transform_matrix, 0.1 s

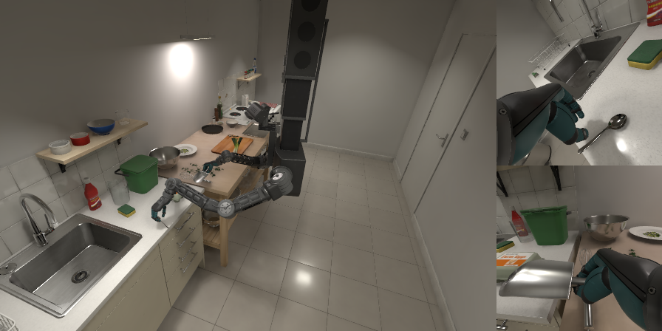R 578 -189 67, 29 55 -78, 91 -42 4, 0, tips 16 46 121, 22 53 126, 6 45 123, -11 53 119. L 732 303 69, 1 1 -100, -64 -77 -1, 21, tips 15 -29 125, 21 -64 125, 4 -64 125, -12 -65 122. Base. Camera 163 1379 1088, 5 -86 -50, -100 -8 4
right matrix: 0.304 0.908 0.289 0.578 0.724 -0.417 0.549 -0.189 0.619 0.043 -0.784 0.067; gripper: 0.000; thumb: 0.016 0.046 0.121; index: 0.022 0.053 0.126; middle: 0.006 0.045 0.123; ring: -0.011 0.053 0.119
left matrix: 0.767 -0.642 0.005 0.732 -0.642 -0.766 0.007 0.303 -0.001 -0.009 -1.000 0.069; gripper: 0.021; thumb: 0.015 -0.029 0.125; index: 0.021 -0.064 0.125; middle: 0.004 -0.064 0.125; ring: -0.012 -0.065 0.122
base: 0.000 0.000 0.000

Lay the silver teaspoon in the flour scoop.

right matrix: 0.303 0.908 0.290 0.578 0.725 -0.417 0.548 -0.188 0.619 0.044 -0.784 0.066; thumb: 0.015 0.073 0.105; index: 0.019 0.031 0.114; middle: 0.005 0.038 0.119
left matrix: 0.766 -0.643 0.010 0.733 -0.643 -0.766 0.007 0.303 0.004 -0.012 -1.000 0.068; gripper: 0.020; index: 0.021 -0.065 0.125
